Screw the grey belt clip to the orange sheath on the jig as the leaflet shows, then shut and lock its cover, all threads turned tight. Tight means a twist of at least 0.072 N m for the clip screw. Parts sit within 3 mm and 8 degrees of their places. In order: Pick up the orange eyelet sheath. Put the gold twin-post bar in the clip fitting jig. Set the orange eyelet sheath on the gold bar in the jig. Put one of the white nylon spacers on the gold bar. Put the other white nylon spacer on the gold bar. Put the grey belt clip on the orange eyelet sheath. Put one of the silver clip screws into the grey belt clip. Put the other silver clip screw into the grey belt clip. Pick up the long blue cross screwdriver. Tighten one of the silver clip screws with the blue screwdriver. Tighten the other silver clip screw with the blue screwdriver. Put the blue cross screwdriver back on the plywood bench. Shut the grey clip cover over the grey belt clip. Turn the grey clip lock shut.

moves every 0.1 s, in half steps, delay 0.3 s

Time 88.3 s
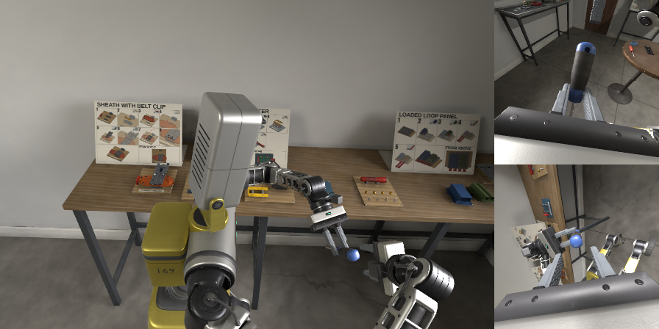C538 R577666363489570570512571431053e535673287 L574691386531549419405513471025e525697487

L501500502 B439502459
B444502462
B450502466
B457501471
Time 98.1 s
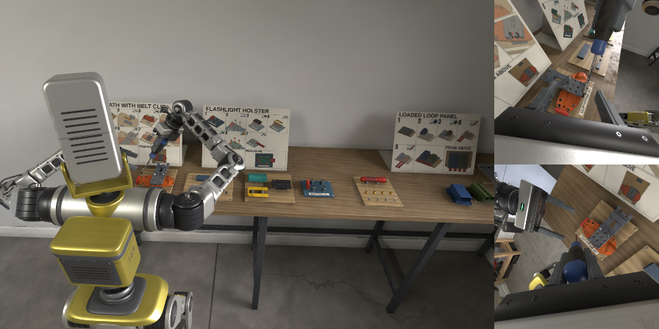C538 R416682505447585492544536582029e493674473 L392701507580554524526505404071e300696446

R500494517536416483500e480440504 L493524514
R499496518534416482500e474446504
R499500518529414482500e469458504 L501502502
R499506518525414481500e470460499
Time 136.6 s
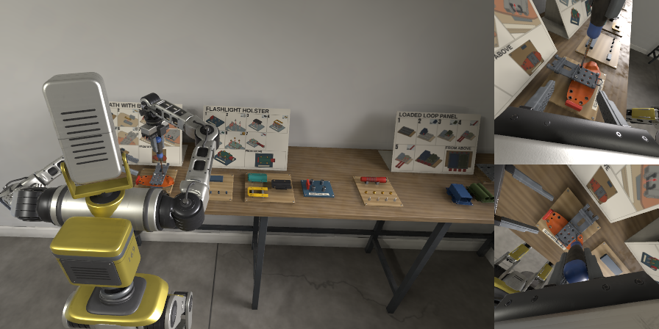C538 R414690517500600501559499581029e472648476 L389712513579557521526500403079e302700447

R499506503498616501500
R497506503498616501500
R499506498501616502500
R500506500501616502500
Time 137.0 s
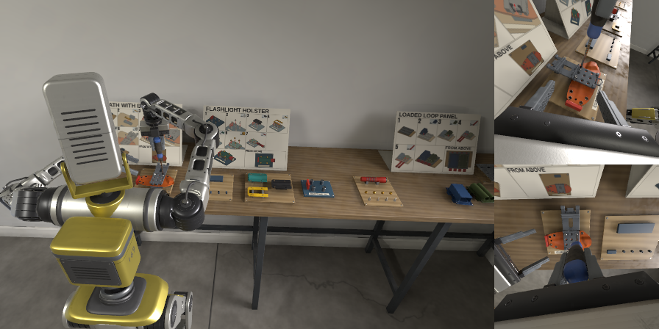C538 R414690517501600501600499500029e472646476 L389712513579557521526500403079e302700447

R498506501501614502500
R497506503500596500500
R497506503500570500500
R501506502501540502500
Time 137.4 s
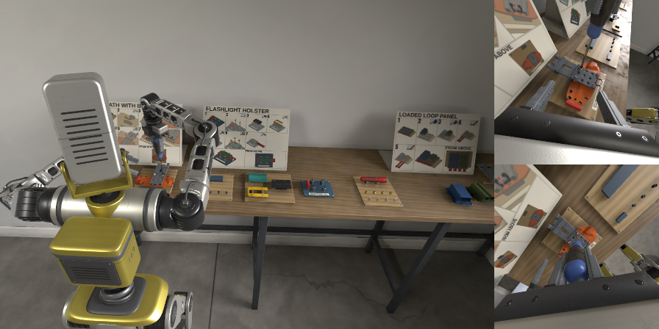C538 R414690517500600500568500427029e472644475 L389712513579557521526500403079e302700447

R501504502501518502500
hold
hold
R501504502501548502500
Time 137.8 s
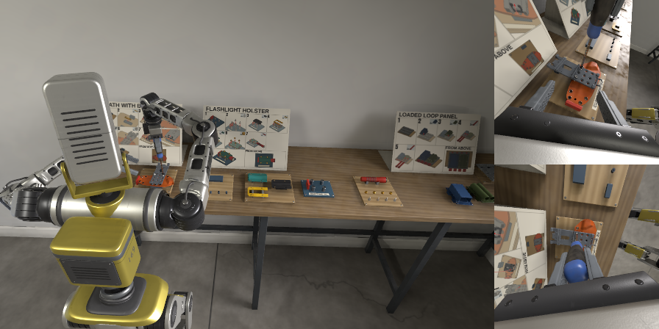C538 R414690517501600500533500406029e471644475 L389713513579557521526500403079e302700447

R501504502501588502500
R497506503500570500500
R497506503
hold
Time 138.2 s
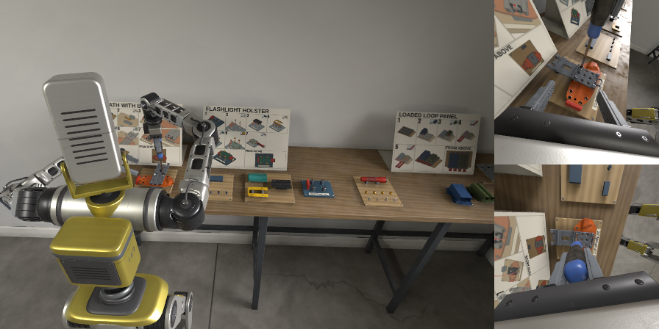C538 R414690517500600500520500402029e472643475 L389713513579557521526500403079e302700447

hold
R501504502501488502500
R501504502501472502500
R499502498503476501500
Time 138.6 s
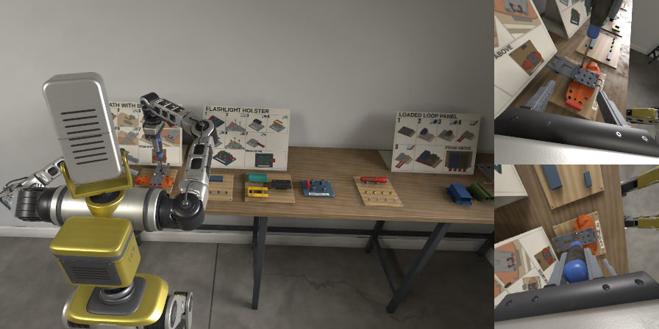C538 R414690517501600499492499400029e471643475 L389713513579557521526500403079e302700447

R499498498
R498488501
R500478504498494501500
R497480499500458500500
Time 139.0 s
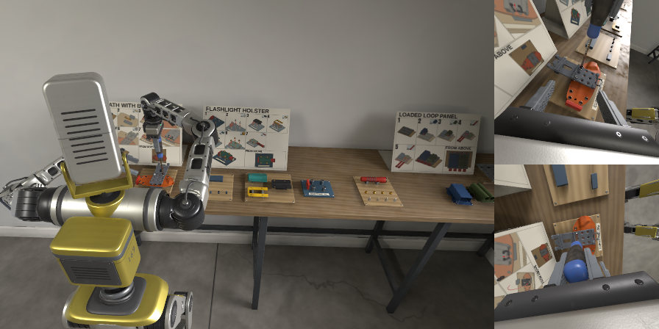C538 R414690517501600500505500400029e472643475 L389713513579557521526500403079e302700447

R497490499500418500500
R497496499500398500500
R496496500500394500500
R495496498500394500500
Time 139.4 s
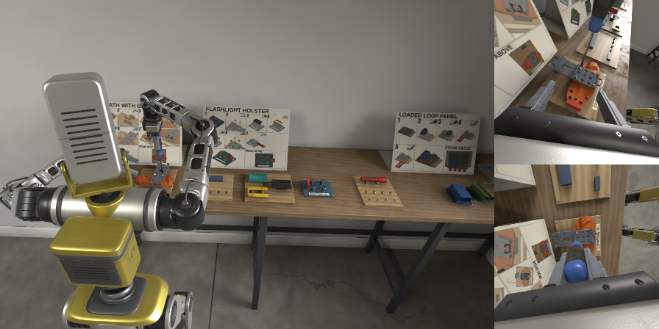C538 R414687517500600500526500403029e471642474 L389713513579557521526500403079e302700447

R495496498500394500500
R493498499500394500500
R491498499500394500500
R491496499500396500500
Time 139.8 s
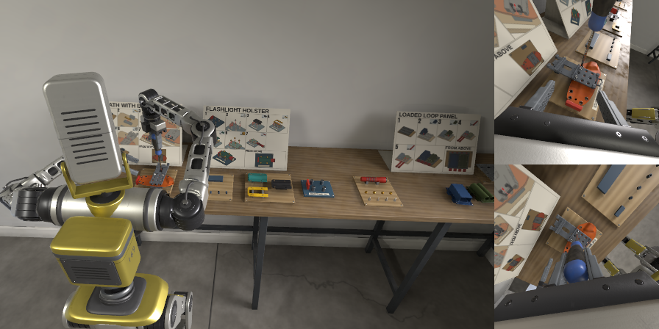C538 R413686517500600500586500449029e470644475 L389713513579557521526500403079e302700447

R491498499500396500500
R491498499500394500500
R489498500500394500500
R489498500500394500500
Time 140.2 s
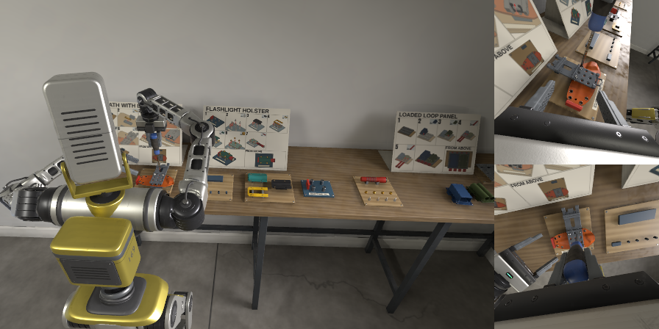C538 R411685517500600500597500523029e468645476 L389713513579557521526500403079e302700447

R489498500500394500500
R492498501500394500500
R492500501500394500500
R492502501500394500500
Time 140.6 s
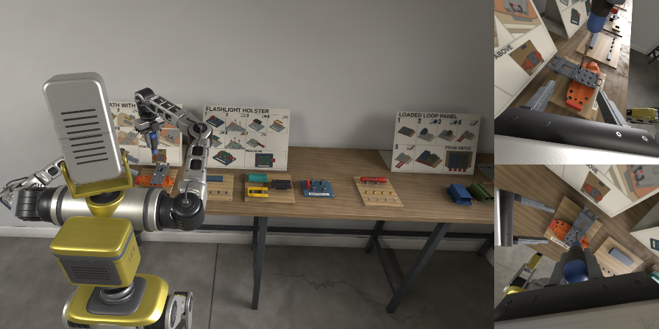C538 R409685517500600500561500579029e466646476 L389713513579557521526500403079e302700447

R491500499500394500500
R492500501500394500500
R493500503500394500500
R494502502500394500500
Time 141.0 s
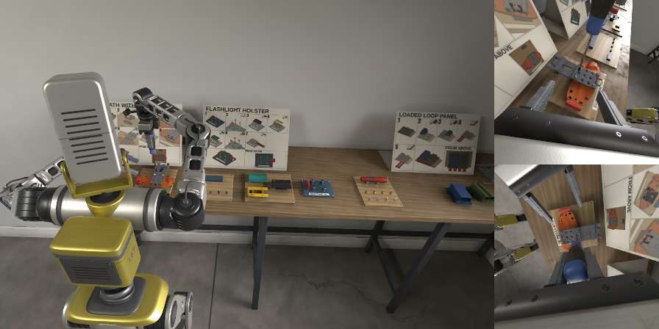C538 R407685517500600500488500599029e464647476 L389713513579557521526500403079e302700447

R494502500500394500500
R496502500500394500500
R498502501500402500500
R501502502500438500500
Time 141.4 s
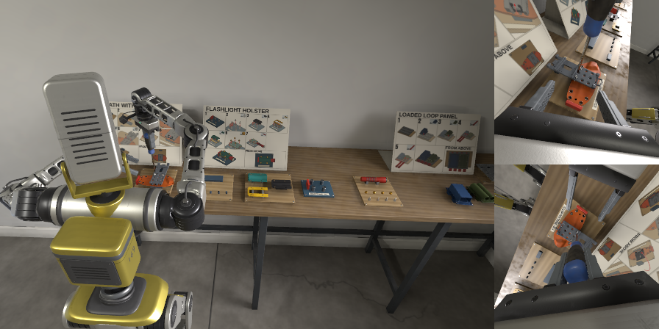C538 R406685518500600500416500554029e462648476 L389713513579557521526500403079e302700447

hold
R500500500500496500500
hold
hold
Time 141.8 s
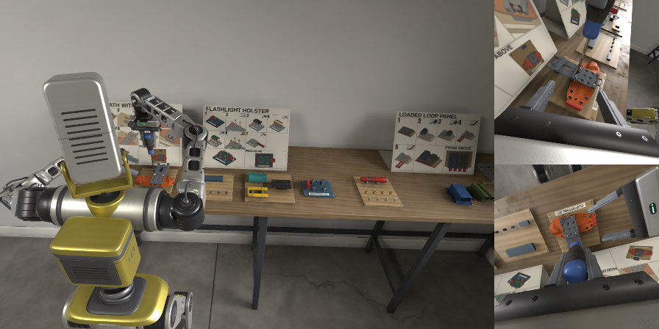C538 R405686518500600500400500502029e462649476 L389713513579557521526500403079e302700447

R500504500
R500508500
R500510500
R500508500
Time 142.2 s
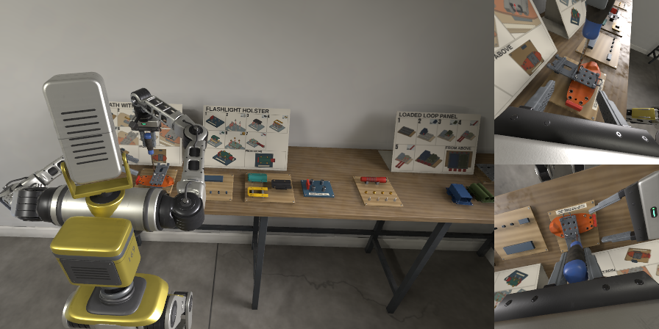C538 R405686518500600500400500500029e462649476 L389713513579557521526500403079e302700447

R500508500
R500508500
R500508500
R500506500
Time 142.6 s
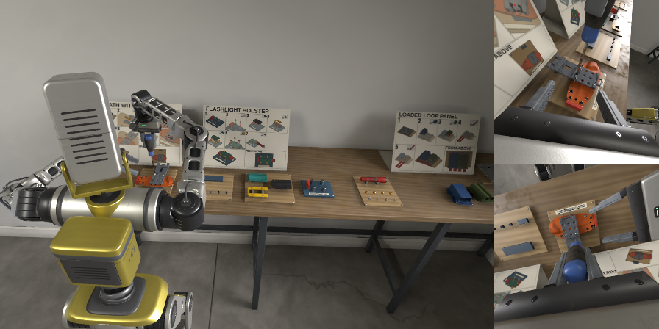C538 R405688518500600500400500500029e462650477 L389713513579557521526500403079e302700447

hold
hold
R499506503499546498500
R499506503499592498500
R501504497502612499500
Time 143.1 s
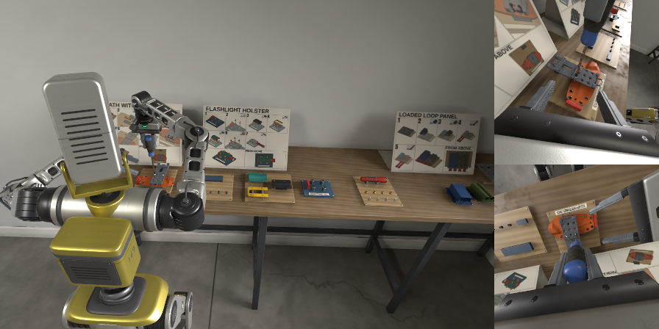C538 R405689518499600500400499500029e463650477 L389713513579557521526500403079e302700447

R501504497502614499500
R502504499500616500500
R501504497500616500500
R501504497500616500500
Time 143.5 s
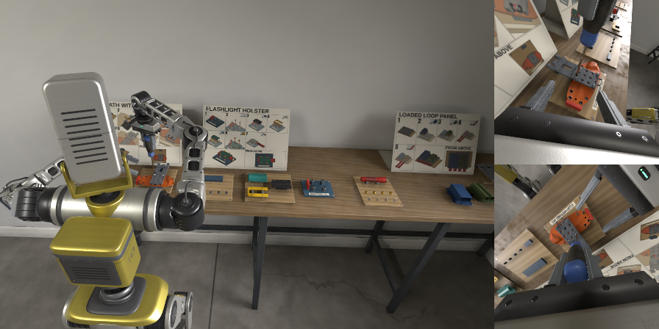C538 R405689517500600500414500550029e462650477 L389713513579557521526500403079e302700447

R499504498500614500500
R499504498500614500500
R498504496500616500500
R500504500498616501500
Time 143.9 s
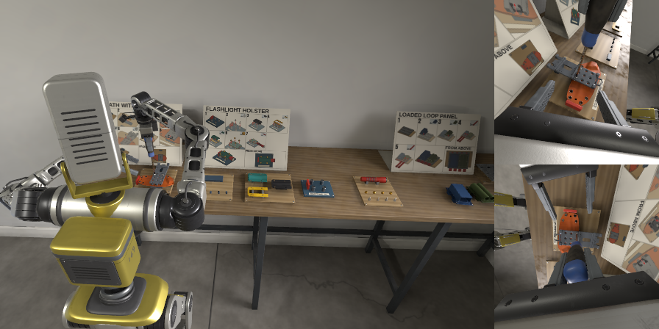C538 R405689517500600501480499598029e463649477 L389713513579557521526500403079e302700447

R498504501498614501500
R498504501498614501500
R497504497500616500500
R497504499500616500500
